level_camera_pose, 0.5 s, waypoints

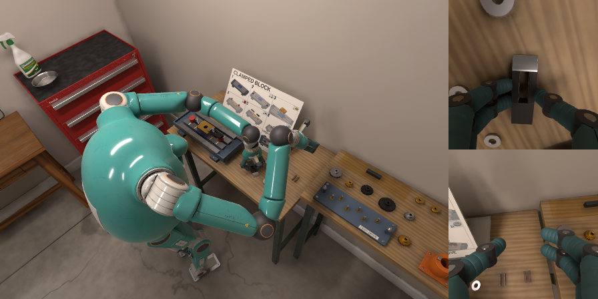R 231 835 684, 52 72 46, 66 0 -75, 41, tips 0 -30 145, 12 29 146, -12 29 147. L 17 1050 728, 0 100 1, -95 0 -31, 22, tips 0 20 145, 12 -19 146, -12 -19 146. Base. Camera 1066, -9 78 62, 99 11 0
R558709421552572546566500425041t500500500i500500500m500500500 L504763432500600501405500469022t500500500i500500500m500500500 B500500500

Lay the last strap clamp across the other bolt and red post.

R558709421552572546566500425042t500499500 L500749437500600501407500464007t500480492i500515495m500515495
